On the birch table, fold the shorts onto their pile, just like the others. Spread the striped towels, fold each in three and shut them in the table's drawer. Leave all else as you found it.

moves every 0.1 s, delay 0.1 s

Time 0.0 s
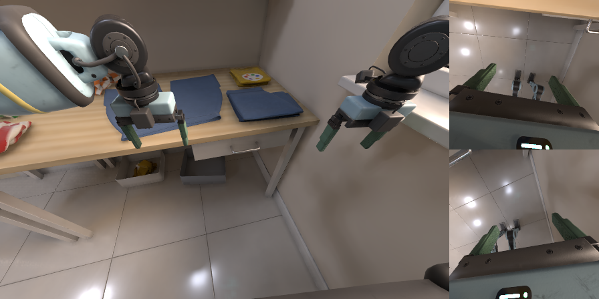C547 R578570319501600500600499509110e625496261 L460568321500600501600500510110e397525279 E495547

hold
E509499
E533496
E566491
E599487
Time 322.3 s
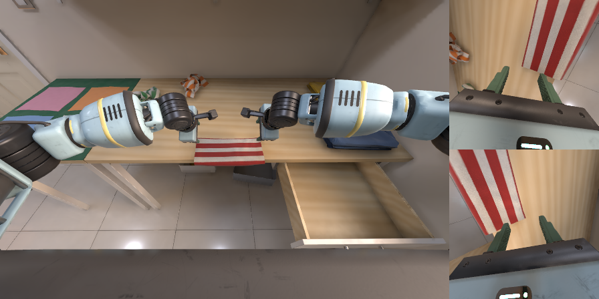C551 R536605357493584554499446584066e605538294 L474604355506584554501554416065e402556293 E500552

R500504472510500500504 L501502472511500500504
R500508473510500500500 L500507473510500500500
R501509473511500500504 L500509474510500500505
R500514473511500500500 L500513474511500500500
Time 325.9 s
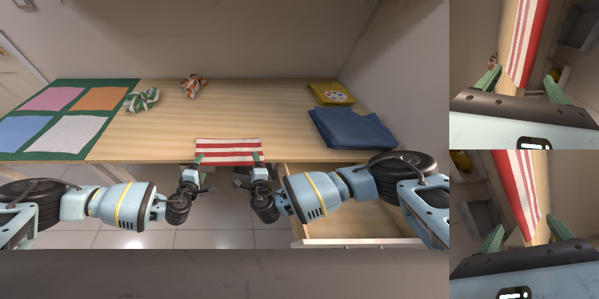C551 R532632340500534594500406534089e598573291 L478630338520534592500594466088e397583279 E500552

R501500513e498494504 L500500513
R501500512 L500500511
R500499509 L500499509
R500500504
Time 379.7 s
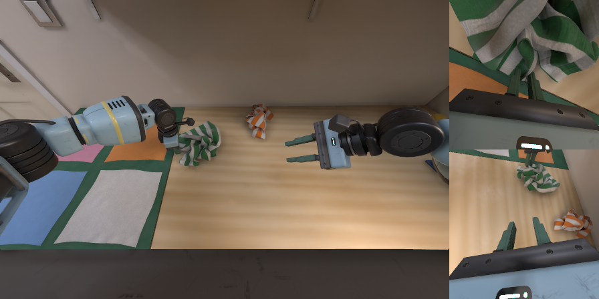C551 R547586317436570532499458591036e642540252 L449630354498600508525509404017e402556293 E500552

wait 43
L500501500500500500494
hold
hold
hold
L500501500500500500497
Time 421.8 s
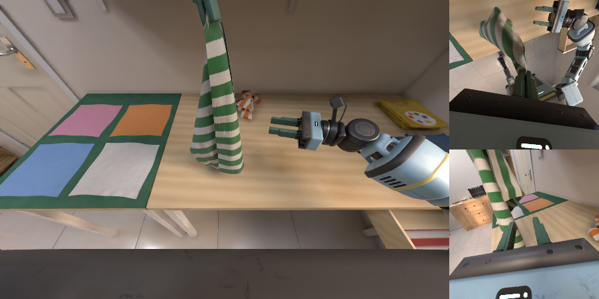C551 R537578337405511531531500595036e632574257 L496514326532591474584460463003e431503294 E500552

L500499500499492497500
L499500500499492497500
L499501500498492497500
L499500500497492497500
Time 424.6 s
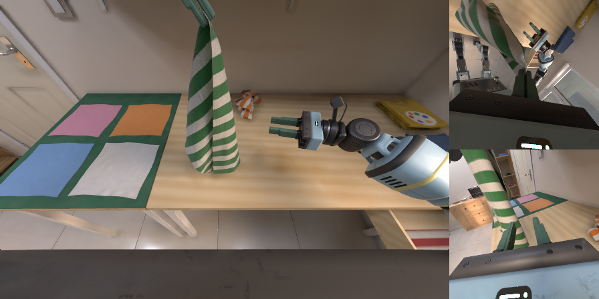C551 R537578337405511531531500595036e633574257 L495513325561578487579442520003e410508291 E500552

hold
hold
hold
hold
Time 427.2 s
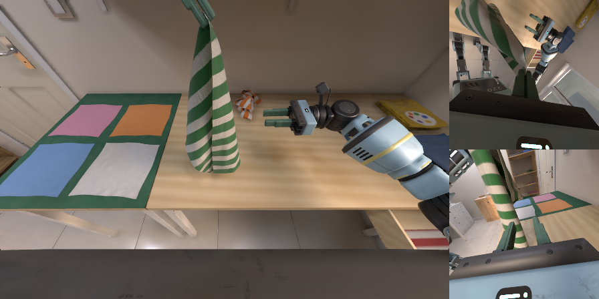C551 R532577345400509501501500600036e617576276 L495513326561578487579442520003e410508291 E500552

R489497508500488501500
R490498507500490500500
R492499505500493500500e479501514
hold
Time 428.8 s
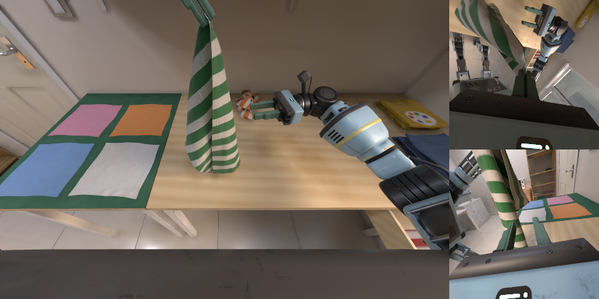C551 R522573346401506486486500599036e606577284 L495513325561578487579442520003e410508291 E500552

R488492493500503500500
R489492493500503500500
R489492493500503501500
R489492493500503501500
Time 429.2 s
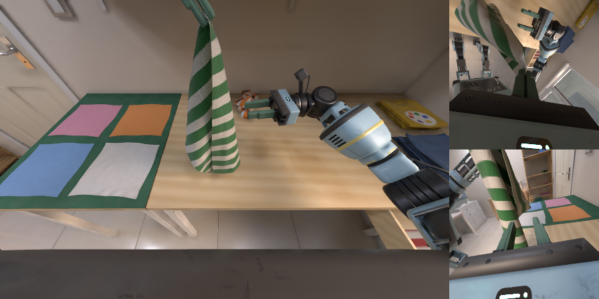C551 R517569343401505491491500600036e608578282 L495513325561578487579442520003e410508291 E500552

R489492493500503501500
R489492493500503501500
R490494494e503497499
R493496496500501500500
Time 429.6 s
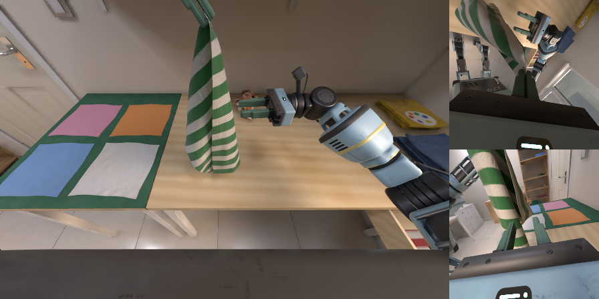C551 R512566340400504495495500600036e610579280 L495513325561578487579442520003e410508291 E500552

R497497498
hold
hold
R498500501
R495499502
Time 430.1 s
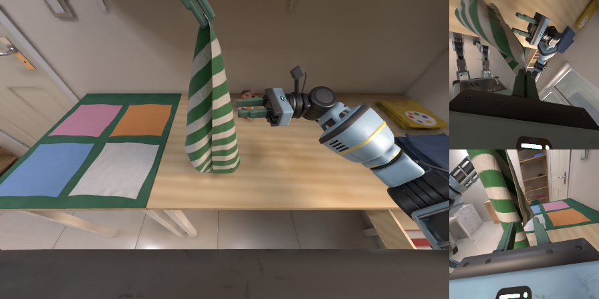C551 R511565339400504496496500600036e610578281 L495513326561578487579442520003e410508291 E500552

R492499503
R491499503
R490498503
R490498502
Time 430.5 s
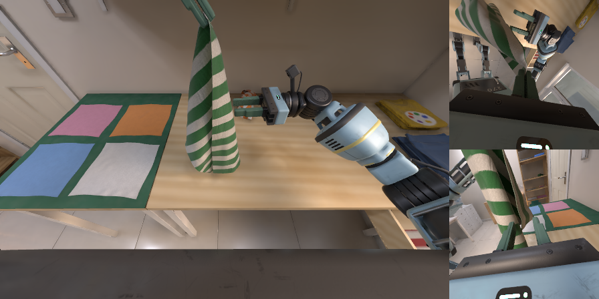C551 R508565340400504496496500600036e608578282 L495513326561578487579442520003e410508291 E500552

R490499502
R490500501
R490501501
R490501500
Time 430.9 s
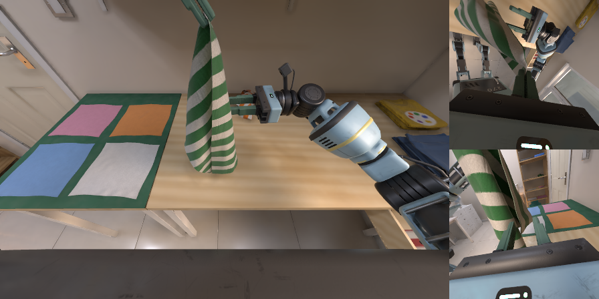C551 R503564341400504496496500600036e605578284 L495513326561578487579442520003e410508291 E500552

R490501499
R490501499
R490501499
R490502499
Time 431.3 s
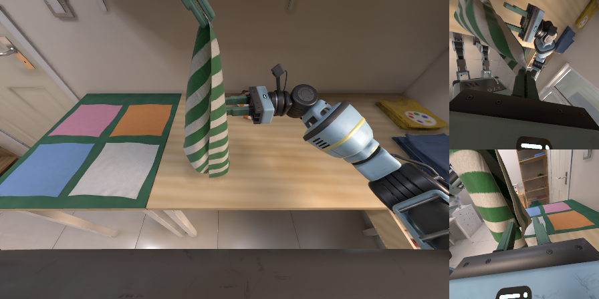C551 R498565341400504496496500600036e601579286 L495513326561578487579442520003e410508291 E500552

R492503499e498499502
R495503499
R498501500
R499500500
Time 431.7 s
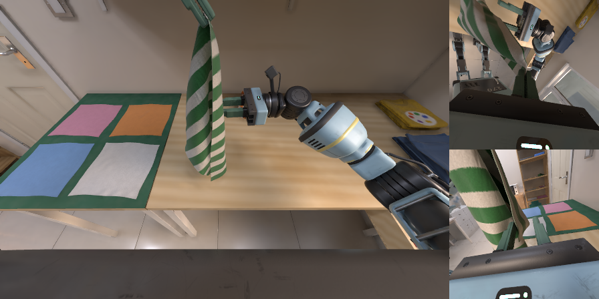C551 R495565340400504496496500600036e600578287 L495513325561578487579442520003e410508291 E500552

hold
hold
hold
hold
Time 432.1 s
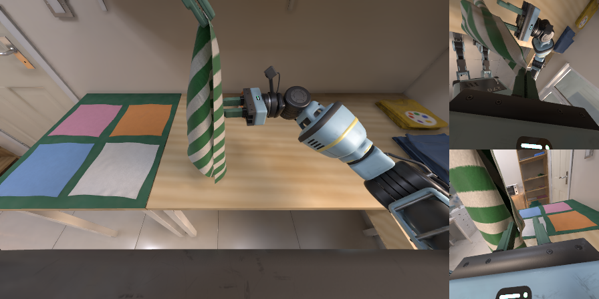C551 R495565340400504496496500600036e600578287 L495513325561578487579442520003e410508291 E500552

hold
hold
hold
hold
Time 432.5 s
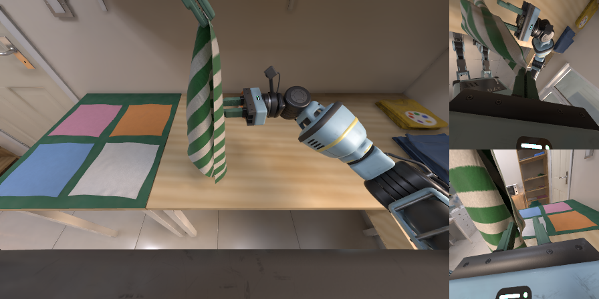C551 R495565340400504496496500600036e600578287 L495513325561578487579442520003e410508291 E500552

hold
hold
hold
hold
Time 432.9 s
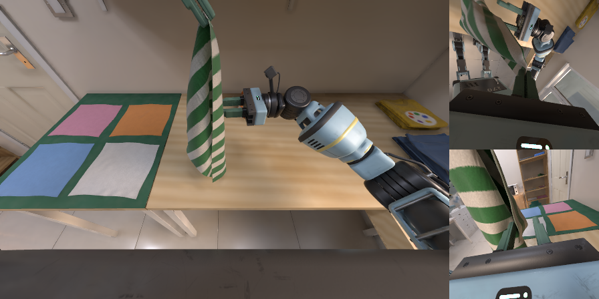C551 R495565340400504496496500600036e600578287 L495513325561578487579442520003e410508291 E500552

hold
R498500500
R496501500
R494503499
R494504499
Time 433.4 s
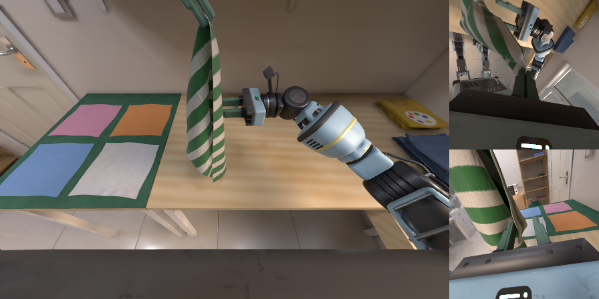C551 R494566340400504496496500600036e600578287 L495513325561578487579442520003e410508291 E500552

R496505498
R498505498
R499506498
R499506498
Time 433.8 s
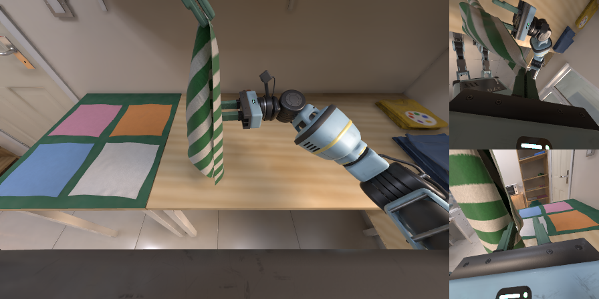C551 R492568339400504496496500600036e599580287 L495513325561578487579442520003e410508291 E500552

R499506499
R499505499
hold
hold
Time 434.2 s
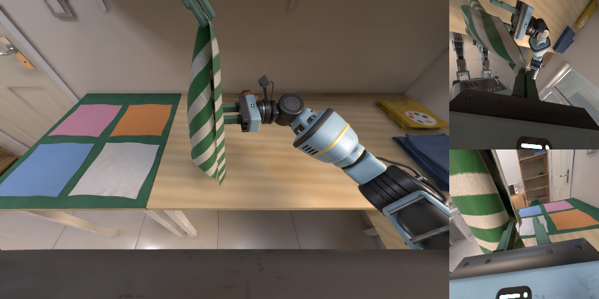C551 R492570339400504496496500600036e598581286 L495513325561578487579442520003e410508291 E500552

hold
hold
hold
hold
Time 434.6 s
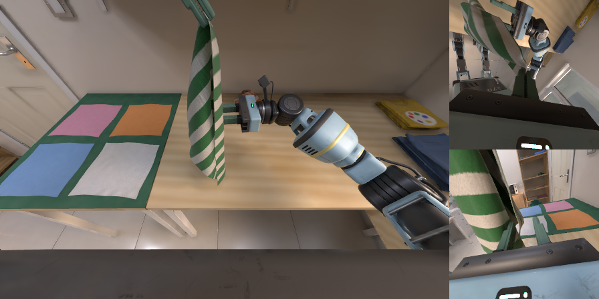C551 R492570339400504496496500600036e598581286 L495513325561578487579442520003e410508291 E500552

R501500499500501500492
R501500497500501500485
R500501496
R499500496500499500493
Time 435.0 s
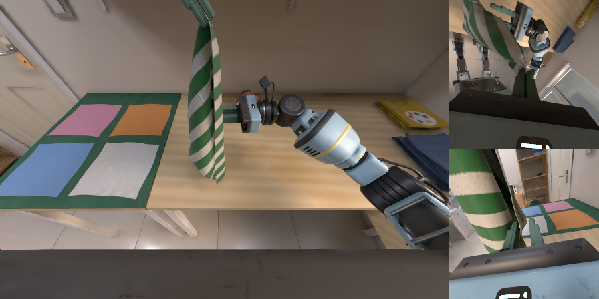C551 R492570338400504497497500600021e599581285 L495513325561578487579442520003e410508291 E500552

R500500497
R500500497500500500495
R500500497
R500500497499500500495
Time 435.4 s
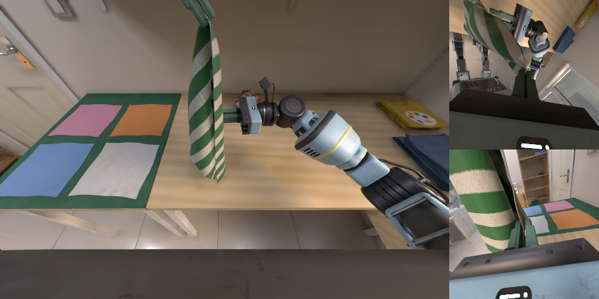C551 R492570336400504496496500600008e600582285 L495513325561578487579442520003e410508291 E500552

R500500497
R500500497
hold
hold
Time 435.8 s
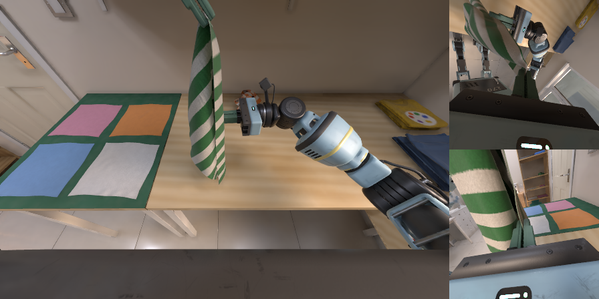C551 R492570335400504496496500600002e600582284 L495513325561578487579442520003e410508291 E500552

hold
hold
hold
hold
hold
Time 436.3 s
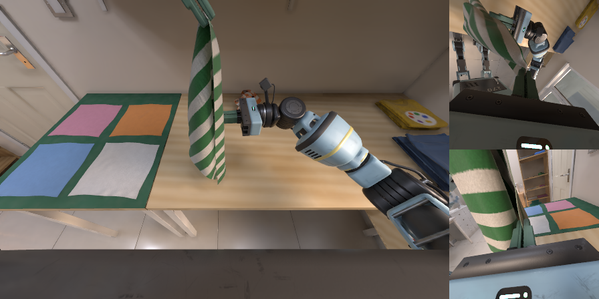C551 R492570335400504496496500600002e600582284 L495513325561578487579442520003e410508291 E500552

hold
hold
hold
hold
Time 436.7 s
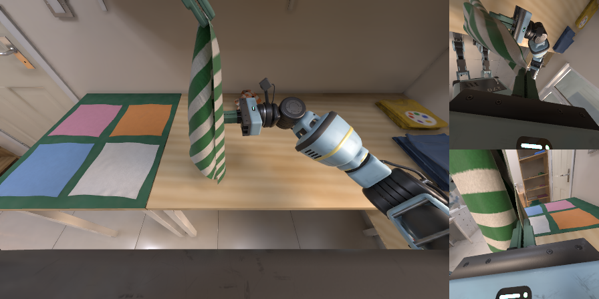C551 R492570335400504496496500600002e600582284 L495513325561578487579442520003e410508291 E500552

hold
R503501500500500499500 L499500500502502501500
R505501500501501498500 L497500501504505502500
R508500501501501496500 L496500501506508503500
R510500501500501494500 L495501502507510503500
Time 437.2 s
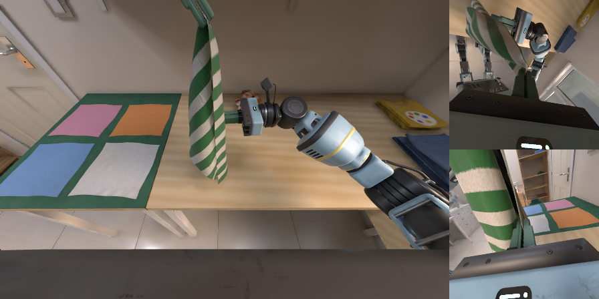C551 R493570335400505497497500600002e602581284 L495513326559580487581443515003e411508291 E500552

R511500501500501494500e512485501 L494501502508510503500
R511499502500501495500 L494501501508510504500
R512498501500501494500 L495500501508511504500
R512499500500501494500 L495501502508511504500e504493498
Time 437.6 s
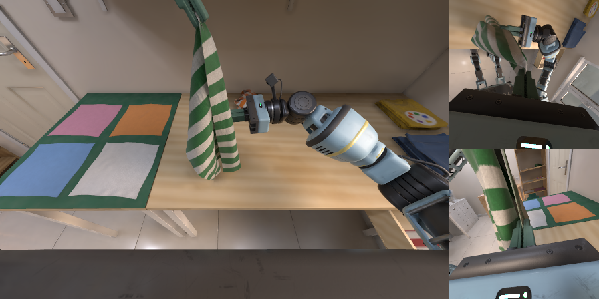C551 R498570336401514498498500600002e607576284 L492514326553584488585447496003e412507291 E500552

R513498501500501494500 L494501502508510504500e502494498
R513498500500500494500 L494500501508510504500e502497499
R514497500501500493500 L494501501508511504500e503498500
R515497500502501491500 L494501501508511504500e501498499
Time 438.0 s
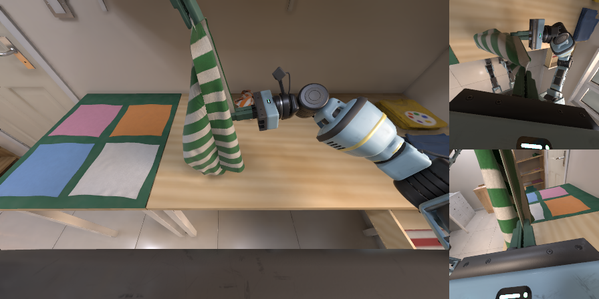C551 R504569336403523500500500600002e611570284 L490514327545589491585454476003e414505291 E500552

R517493500504501490500 L494500502508511503500e500496498
R517492499504501490500 L494500501508511503500e500497499
R518490499504501490500 L494500501508510504500
R519488499504500490500 L494500502508510504500
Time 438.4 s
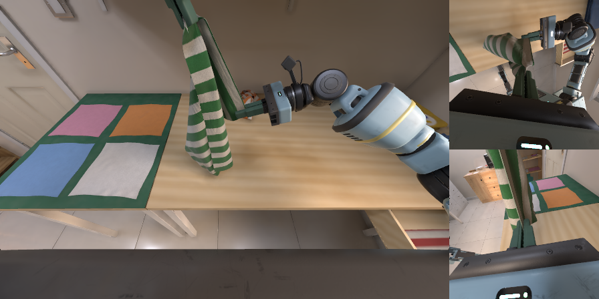C551 R511567336407536502501495600002e616562283 L487515328539592494582463457003e414504290 E500552

R519487499503500490500 L494501502508510504500
R518486499504501490500 L494501501508511504500
R515486499504501490500 L494500501508511503500
R514485499504501490500 L494500502508510503500
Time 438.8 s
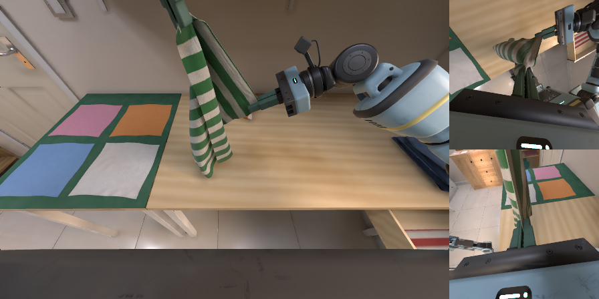C551 R519561336413550506500489599002e620554282 L485515328533595500576474440003e414503290 E500552

R512484499504501490500 L494501502508510504500
R511483499504502490500e502476500 L495501502508511504500
R511482498504502490500 L495500501508511504500
R511479498504502490500 L494500501508510504500
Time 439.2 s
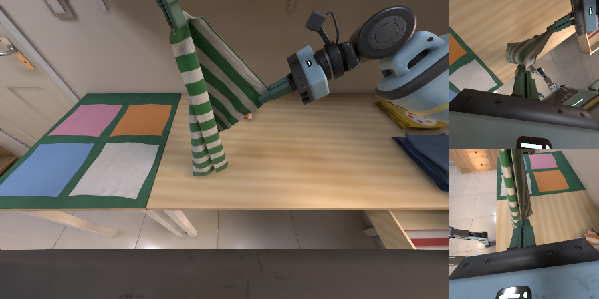C551 R525554336422562511500484599002e622545282 L482516329528596507566486426003e412503289 E500552

R509479497504503489500 L494501501508510504500
R508478497505503490500 L494501502507510503500
R507478497505502490500 L494501502507510503500
R507479498504502490500 L494501501508511504500
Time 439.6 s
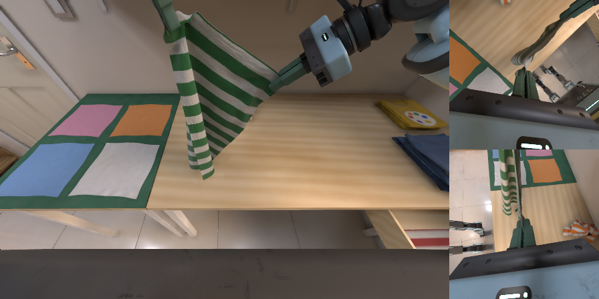C551 R530543334435573519501476597002e621533282 L479516330524596515553501415003e410504289 E500552

R505480498504502490500 L495501501508511504500e494498496
R503481498504502490500e492478502 L495501502508511504500
R502482498504503490500e492477501 L494500502508510503500
R502482498504504490500 L494500501508510503500
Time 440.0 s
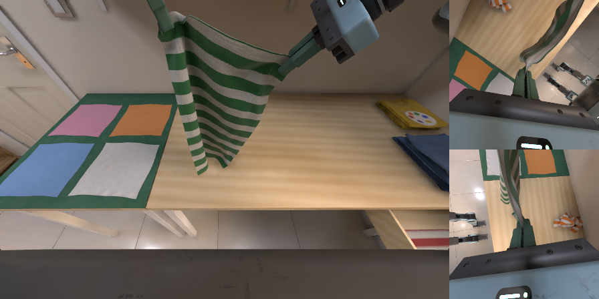C551 R532535333446580524500471596002e619526283 L477516330521595522539513409003e407503287 E500552

R502483499504504491500 L494501501508510504500
R501483499504503491500 L494501502508511504500
R501484499504504491500 L495501502508511504500
R500485498504504490500 L495501502508511503500
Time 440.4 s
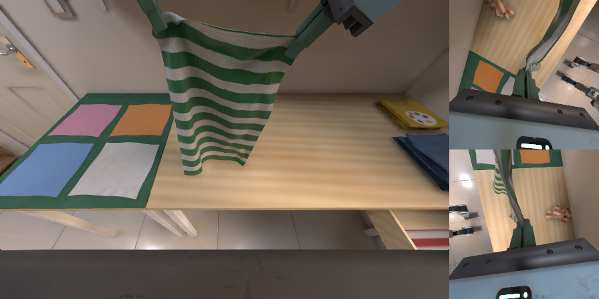C551 R532527333459586532500465594002e614517283 L474516331520593531523526406003e404504286 E500552

R501485498504503490500 L494501501508510503500
R500485499504503491500 L494501501507510504500
R500488499503503493500 L496500501506509503500
R500492499503503495500 L497500501505506502500
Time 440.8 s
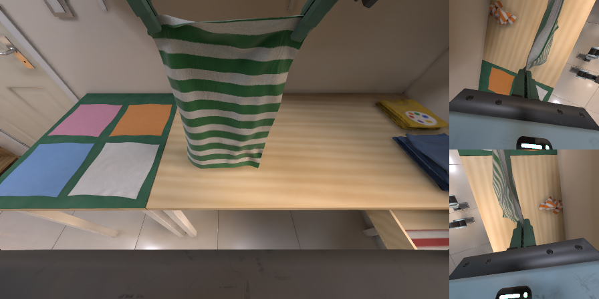C551 R533520332474588539500460592002e609509284 L472516331520590538506538408003e400506285 E500552

R500496500502501497500 L498501501503503501500
hold
hold
hold
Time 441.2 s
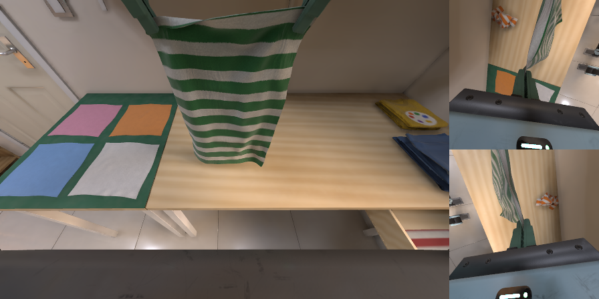C551 R533518332479589541500458591002e606506284 L471517332521589542500542409003e398507284 E500552

hold
hold
hold
hold
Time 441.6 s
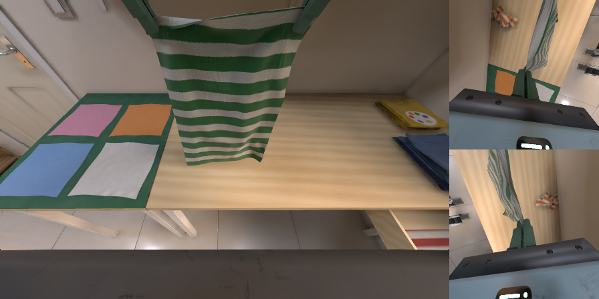C551 R533518332479589541500458591002e606506284 L471517332521589541500542409003e398507284 E500552

hold
hold
hold
hold
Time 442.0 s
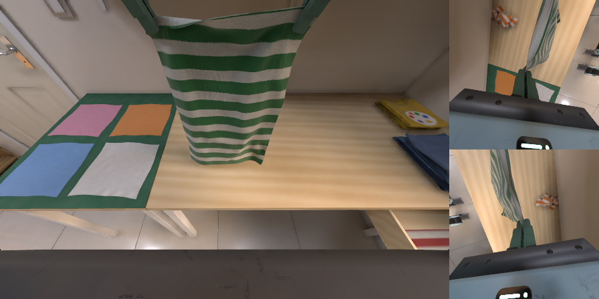C551 R533518332479589541500458591002e606506284 L471517332521589541500542409003e398507284 E500552

hold
hold
B500499500
B499496500
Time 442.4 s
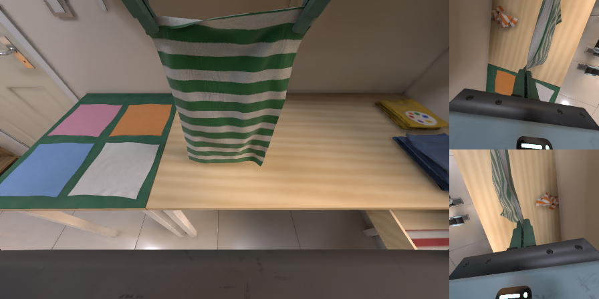C551 R533518332479589541500458591002e606506284 L471517332521589541500542409003e398507284 E500552

B498492500
B497487500
B496483500
B495480500
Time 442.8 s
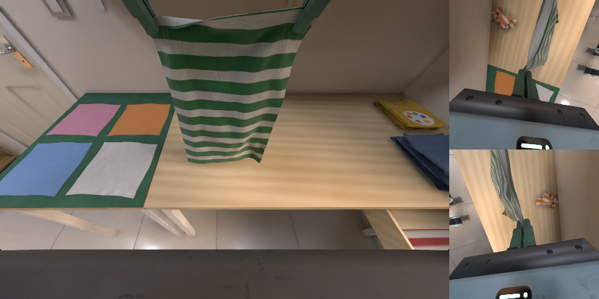C551 R533518332479589541500458591002e608506283 L471517332521589541500542409003e400507284 E500552

B494478500
B493475500
B493472500
B492469500
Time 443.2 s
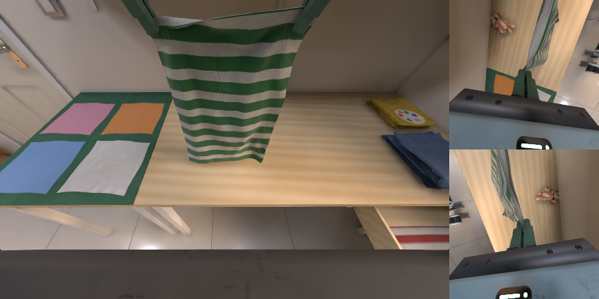C551 R533518332479589541500458591002e607506284 L471517332521589541501542409003e399507284 E500552

B492467501
B491465501
B491464500
B490463500
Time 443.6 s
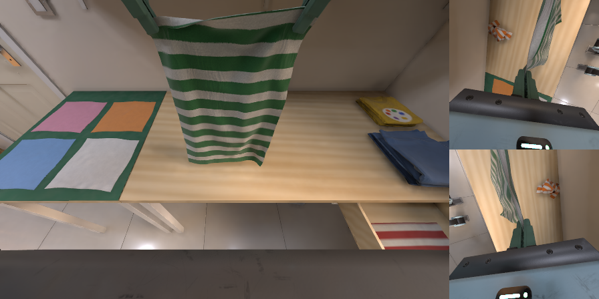C551 R533518332479589541500458591002e607506284 L471517332521589541500542409003e398507284 E500552

B490463500
B491463500
B491463500
B491463500
